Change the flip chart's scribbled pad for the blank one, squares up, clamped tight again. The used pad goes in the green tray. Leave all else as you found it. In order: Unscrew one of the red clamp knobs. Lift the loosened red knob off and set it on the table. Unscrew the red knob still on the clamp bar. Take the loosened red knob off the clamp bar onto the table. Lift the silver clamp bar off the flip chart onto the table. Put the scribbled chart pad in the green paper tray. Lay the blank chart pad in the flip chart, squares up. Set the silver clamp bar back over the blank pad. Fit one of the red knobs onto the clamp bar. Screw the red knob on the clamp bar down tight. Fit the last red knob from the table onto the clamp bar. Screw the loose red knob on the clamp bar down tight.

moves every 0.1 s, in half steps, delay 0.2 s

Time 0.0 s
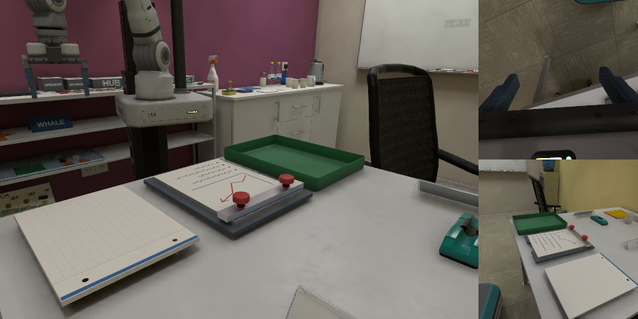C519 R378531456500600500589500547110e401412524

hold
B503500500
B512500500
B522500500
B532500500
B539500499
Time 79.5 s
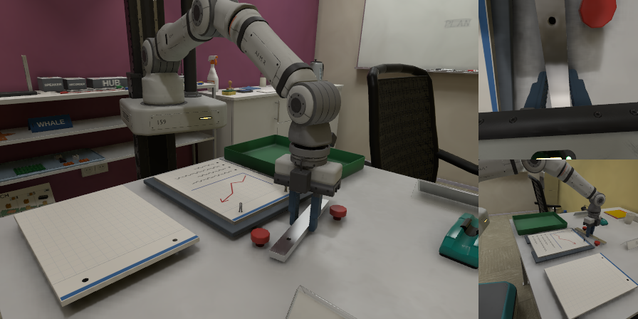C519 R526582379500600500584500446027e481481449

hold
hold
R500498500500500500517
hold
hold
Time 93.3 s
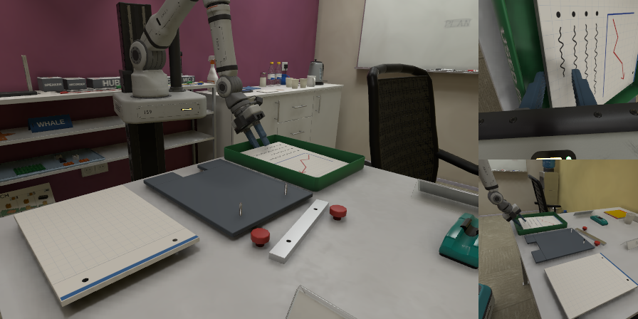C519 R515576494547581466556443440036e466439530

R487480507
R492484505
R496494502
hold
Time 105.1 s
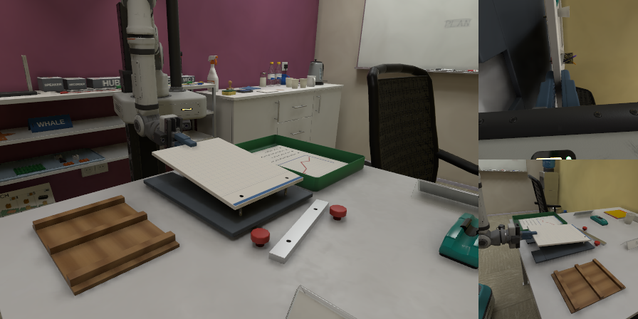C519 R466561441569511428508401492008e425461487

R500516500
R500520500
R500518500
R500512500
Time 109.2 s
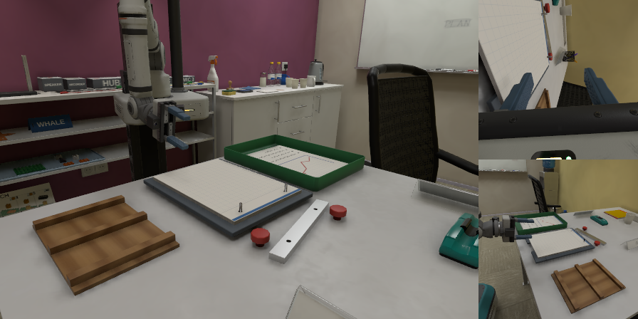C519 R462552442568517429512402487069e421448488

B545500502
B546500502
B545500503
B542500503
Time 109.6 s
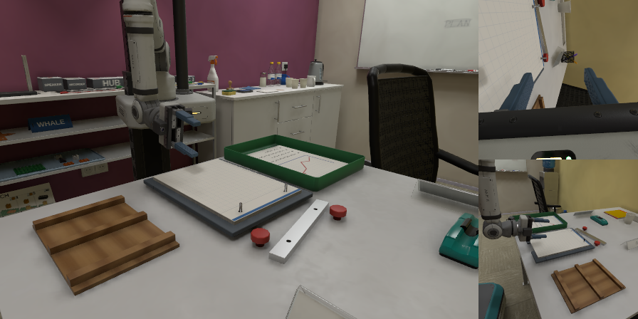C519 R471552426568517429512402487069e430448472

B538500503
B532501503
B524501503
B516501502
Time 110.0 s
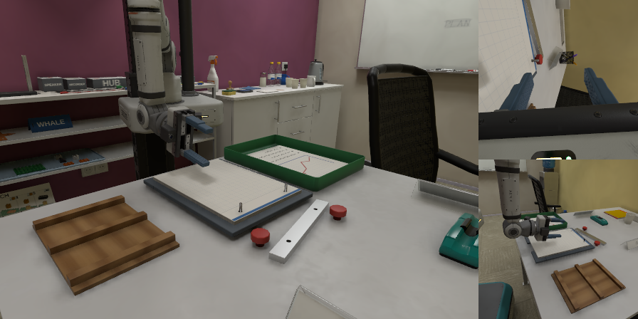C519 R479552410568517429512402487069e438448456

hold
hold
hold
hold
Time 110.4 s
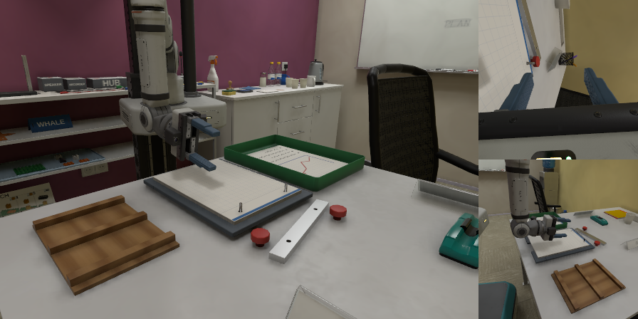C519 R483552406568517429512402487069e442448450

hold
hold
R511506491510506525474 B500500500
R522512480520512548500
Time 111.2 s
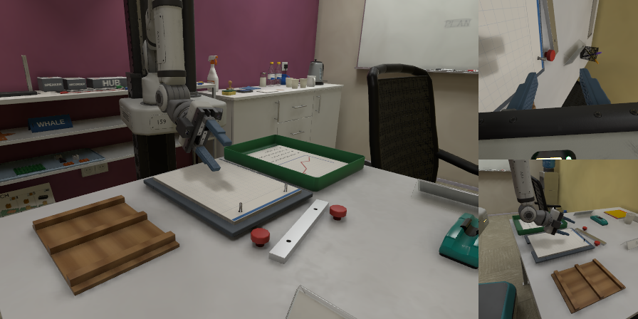C519 R488554401553546429540413472053e449437460

R549508468538512527500
R550508470540508523500
R550506472540498525500
R552506474540488527500
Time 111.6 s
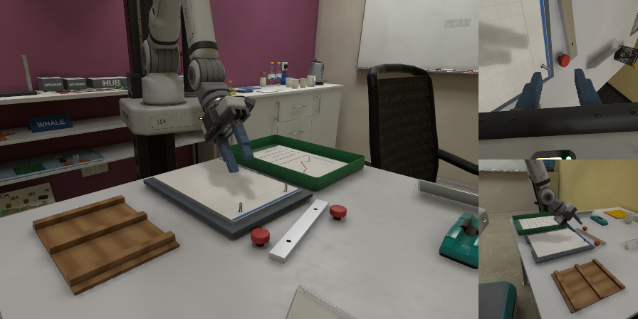C519 R498556394532573440554434449043e458432470

R552506474538484527500
R550506474538482525500
R550504476538482525500
R548504474538482525500
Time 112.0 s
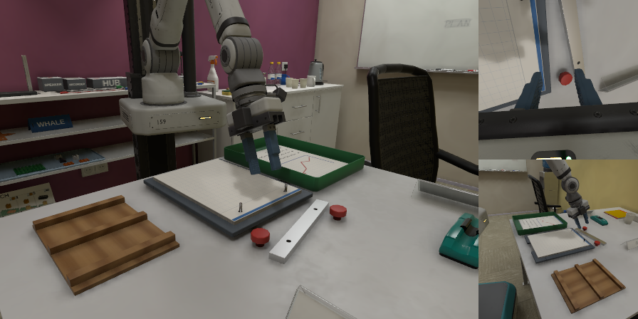C519 R510557388519592466570463439043e464437467

R548504474536482523500
R546508473533484521500
R540518477521488514500
R532528480508494505500
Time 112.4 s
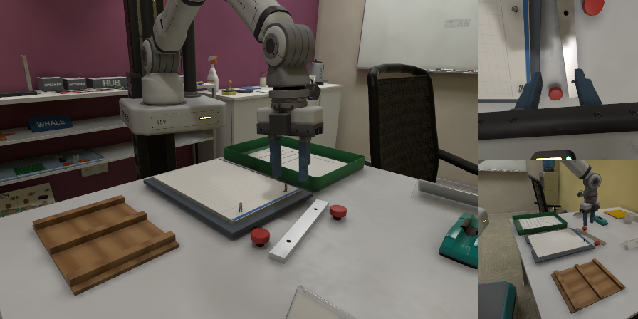C519 R520559382504600494582493443043e473454458

R517520487
hold
hold
R500498500
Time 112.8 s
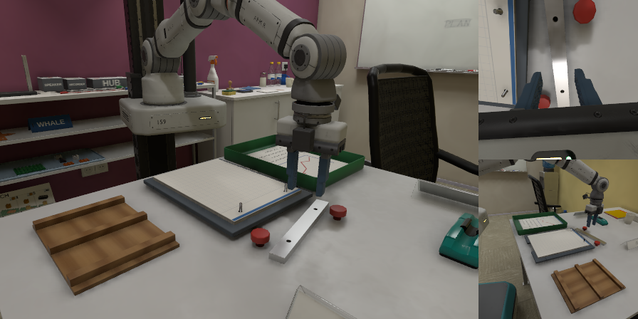C519 R526563379500600501584500446043e479470452

hold
hold
R500522498
R500544498
R500556498
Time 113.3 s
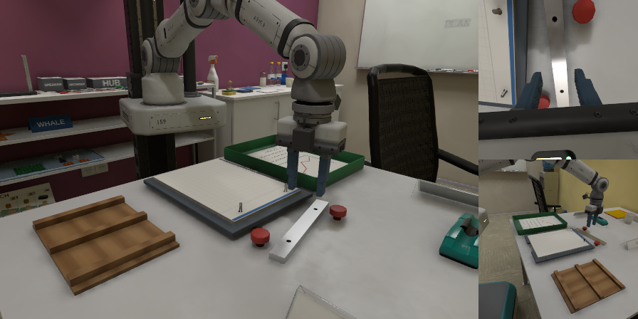C519 R526563379500600500584500446043e479470452

R500552498
R500546500
R498540500
R500530500
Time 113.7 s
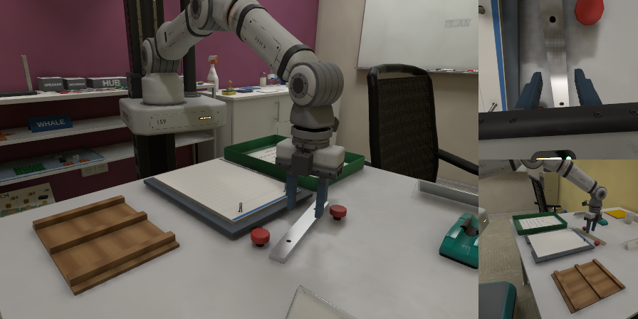C519 R526575379500600500584500446043e480477450

R500522500
R500512500
R500508500
hold
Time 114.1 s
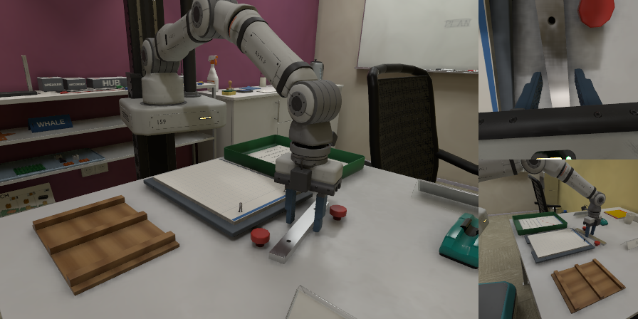C519 R526581379500600500584500446043e481481449

hold
R500498500500500500474
hold
hold
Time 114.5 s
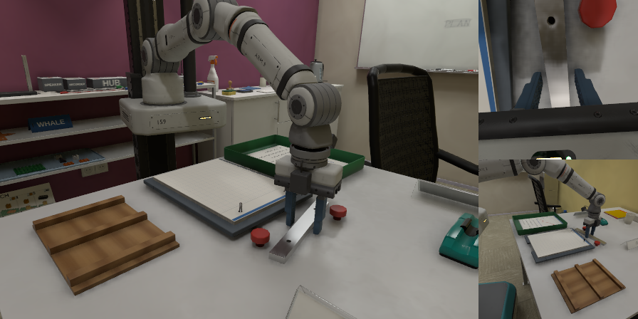C519 R526582379500600500584500446043e481482449

hold
hold
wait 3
R500482502
R498462502
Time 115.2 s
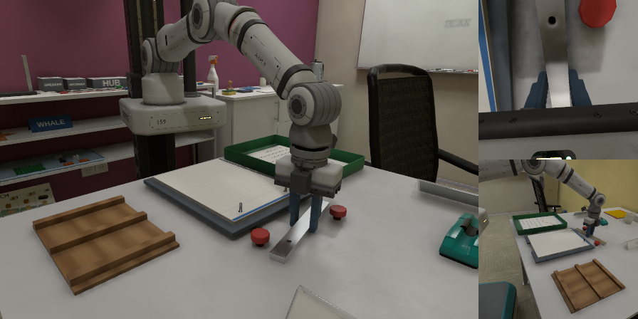C519 R526582378500600500584500446027e481482449

R498438502500504500500
R493426508500512500500
R472438528500518500500
R450460550500522500500
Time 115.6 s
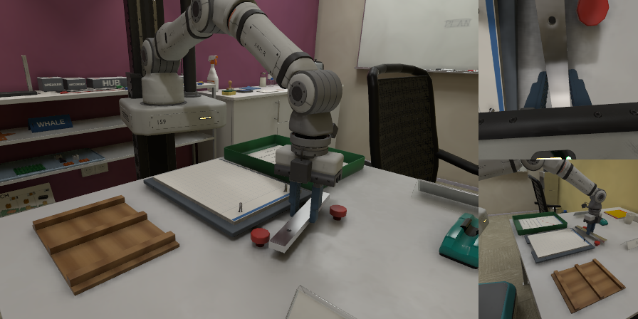C519 R526575379500600500584500445027e480477450

R437480563500524500500
R439494564500522500500
R452508551502516500500
R467518534502510500500
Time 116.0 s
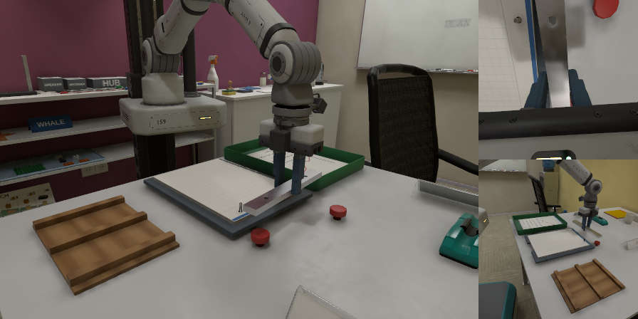C519 R517565388500600500574499433027e475458456

R483520517
R494512504
R500504500
hold
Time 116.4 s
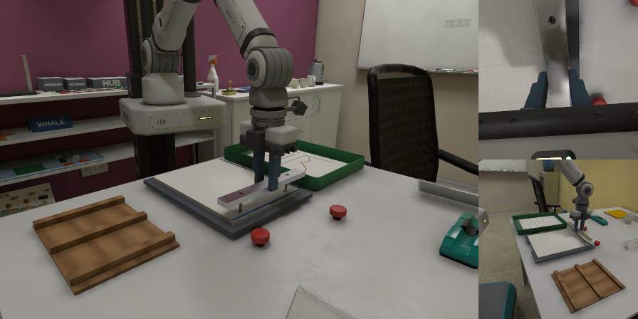C519 R509569395501600500568500427027e471451458

hold
hold
R498500500
hold
R498504500
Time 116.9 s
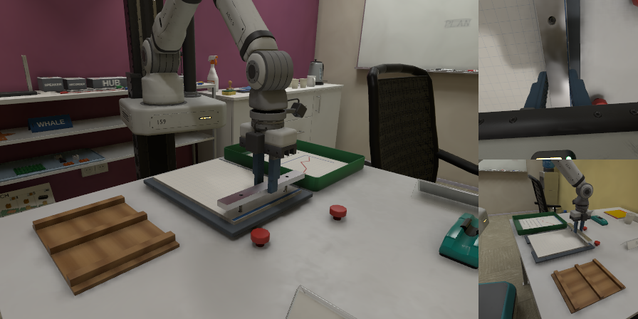C519 R509569395500600500568500427027e471452458

R500510500
R500514500
R500514502
R500514502
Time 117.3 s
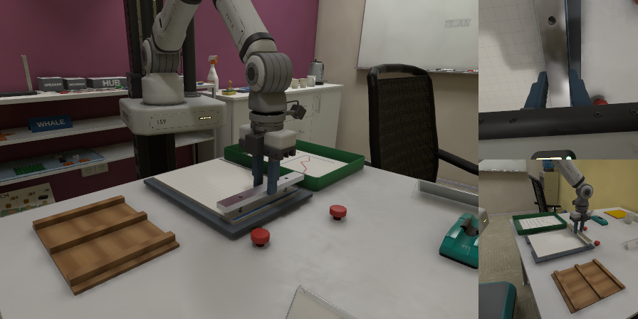C519 R509571395500600500568500427027e471453457

R500516500
R500514500
R498508500
hold
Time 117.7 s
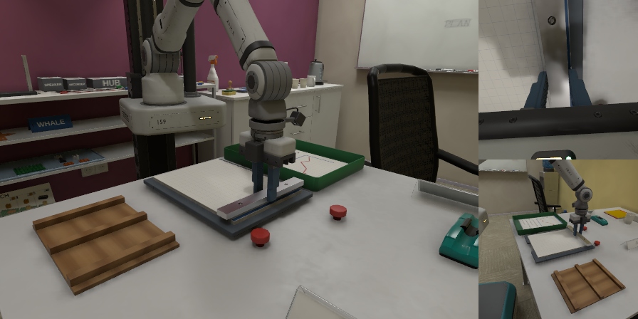C519 R509574395500600500568500427027e472455456

hold
hold
R500502500500500500517
hold
hold
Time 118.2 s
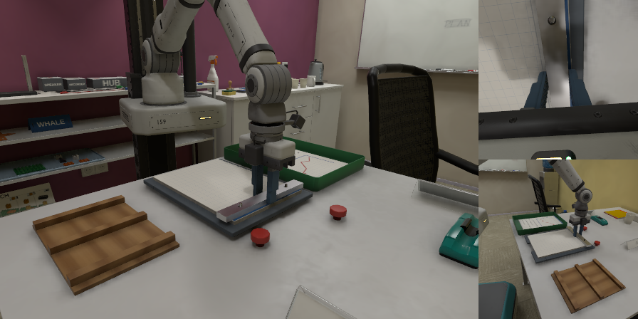C519 R508575395500600500568500427027e472455456

hold
hold
hold
R500486500500484500500
R500462500500458500500
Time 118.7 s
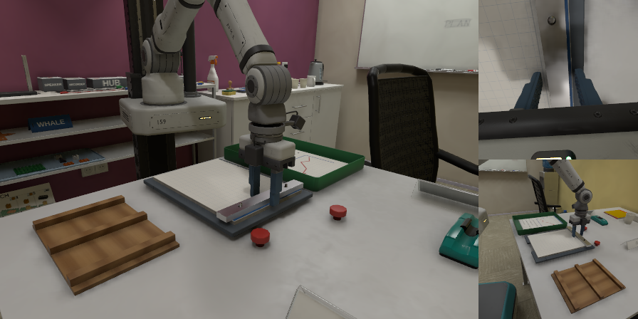C519 R509576395500600500568500427044e472456456

R497444486500440500500
R493438463500434500500
R489454439500434500500
R486480421500434500500
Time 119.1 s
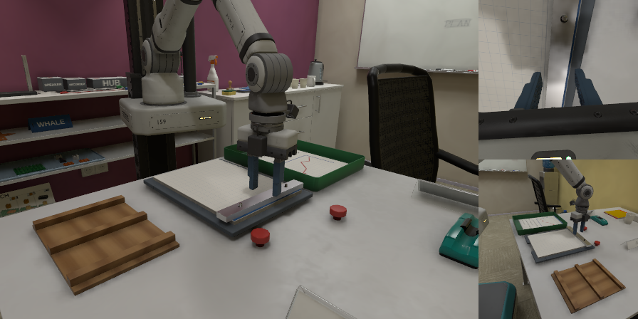C519 R508569394500600500585500447044e471452457

R485500411500434502500
R485510409498434502500
R488518425498434500500
R490530449500434500500
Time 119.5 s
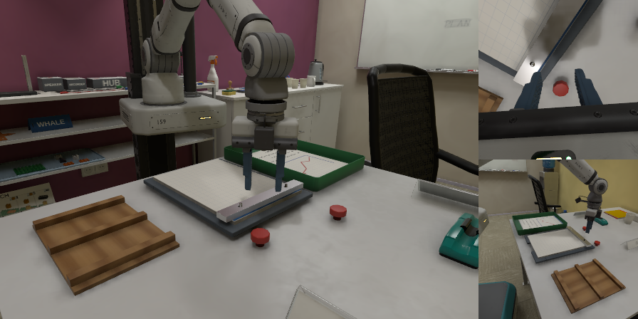C519 R506563378500600501600500494044e469460451

R494530471500448500500
R497516488498474500500
R500502498
hold
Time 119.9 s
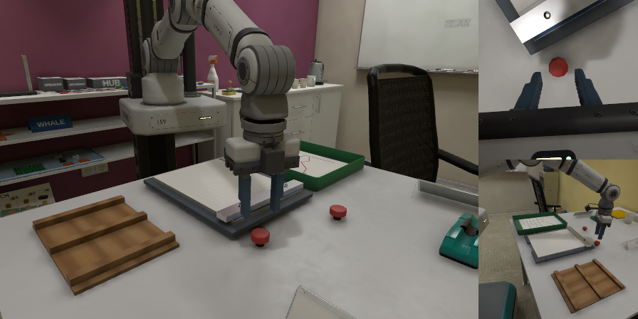C519 R504569366500600501592500539044e468475444

hold
hold
R500516500
R502536498
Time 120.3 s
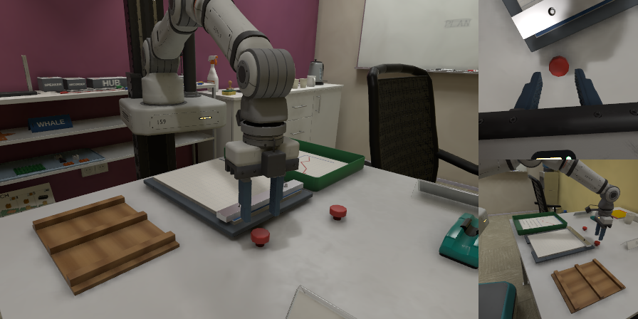C519 R504569366500600500591500542044e468475444

R502544498
R500536500
R500528502
R500522500
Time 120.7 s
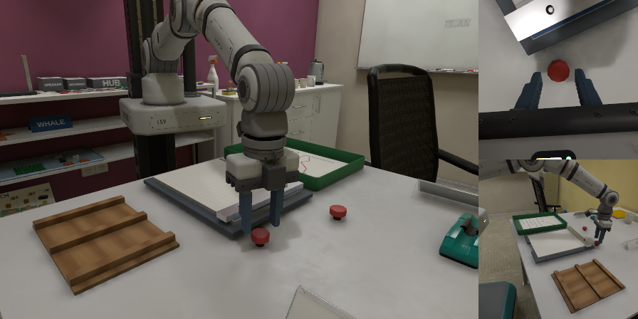C519 R505575365500600500591500542044e469479443

R500514500
R500508500
hold
hold
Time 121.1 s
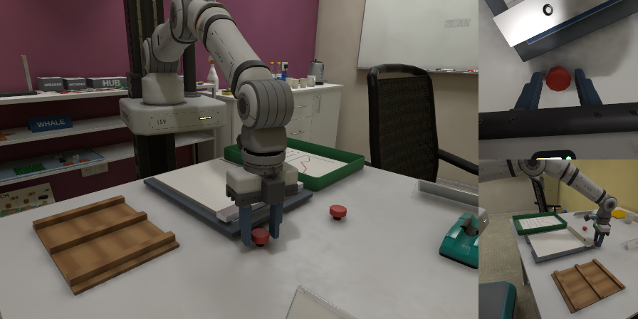C519 R504580365500600500591500542044e469482442

R500498500500500500478
hold
hold
hold
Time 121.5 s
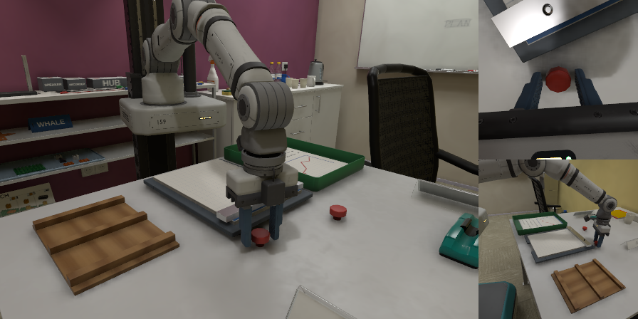C519 R505581365500600500591500542044e469483442

hold
hold
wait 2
R500484500500482500500
R500468500500458500500
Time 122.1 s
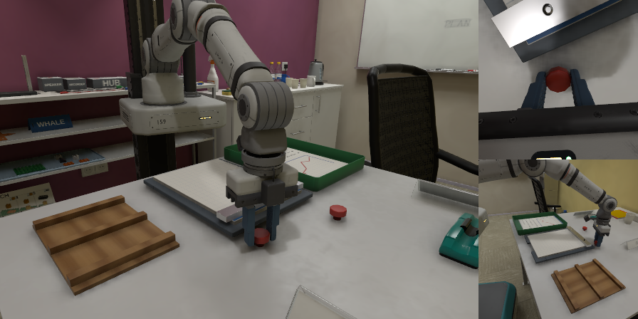C519 R504581365500600500591500542032e469483442

R498456502500430500500
R498454502500408500500
R500448500500398500500
R500444502500396500500
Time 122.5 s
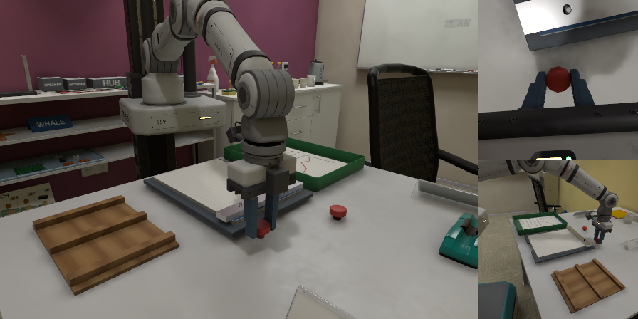C519 R504575365500600500575500567032e469479443

R495442510500396500500
R491446519500396502500
R485458533500394502500
R483472545500394500500
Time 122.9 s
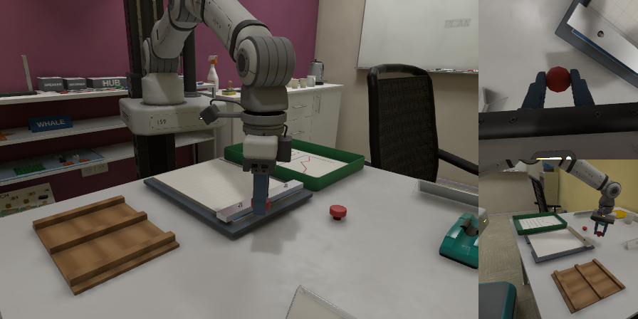C519 R504563366500600500507500600032e467471445

R478486550500396500500
R478494548500396500500
R481502545500394500500
R483504537500394500500
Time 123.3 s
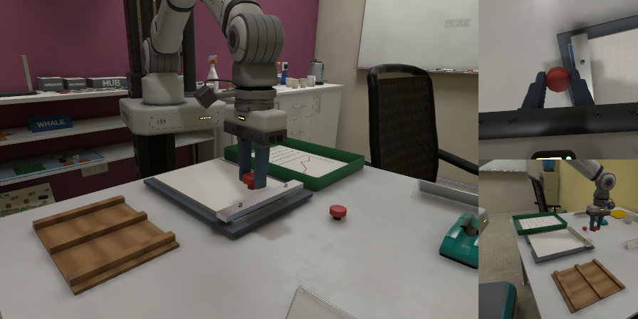C519 R500557375500600500434500576032e465457451

R488508527500396502500
R493510517500402502500
R497508508500438500500
hold
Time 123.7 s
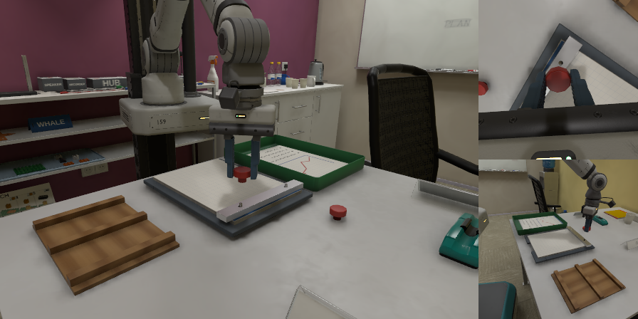C519 R496558383500600500400500507032e463450455

hold
R500498500500500500500
R500502500
R500514500
R500530500
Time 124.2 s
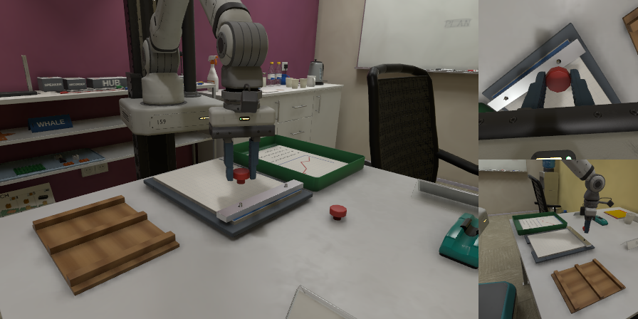C519 R496559384500600500402500480032e463450455

R500536500
R500534500
R500528500
R500520500
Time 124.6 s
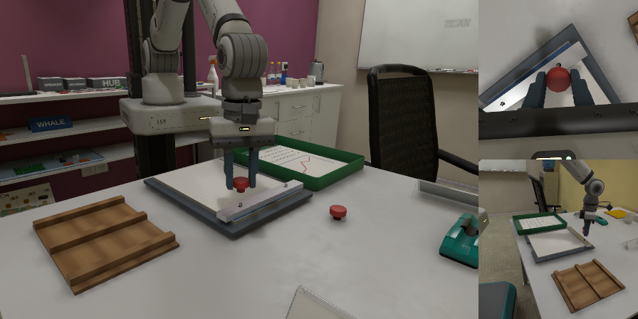C519 R496564383500600500402500480032e464452454

R500512500
R500508500
R500508500
R500506500
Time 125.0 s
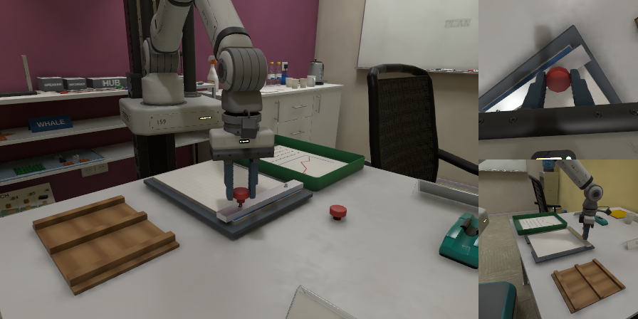C519 R496569383500600500402500480032e464455452

hold
R500502500
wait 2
R500502500500548500500
R500502500500600500500
